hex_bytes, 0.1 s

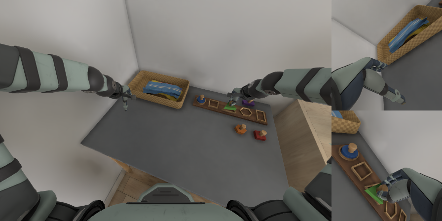R 351 464 423, -1 100 -1, 24 1 97, 15, tips 13 24 105, 18 51 106, 3 52 106, -11 45 102. L -185 425 394, 0 100 0, -1 0 -100, 81, tips 13 11 103, 18 -85 105, 3 -90 105, -11 -90 103. Base. Head 0 52. Camera 555, 0 79 62, 100 0 0

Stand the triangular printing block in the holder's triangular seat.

7C98598347F37FC89BFF2800800800800800800800800800800800800800800800800800800016800800800800800800800800800800800800800800800800800
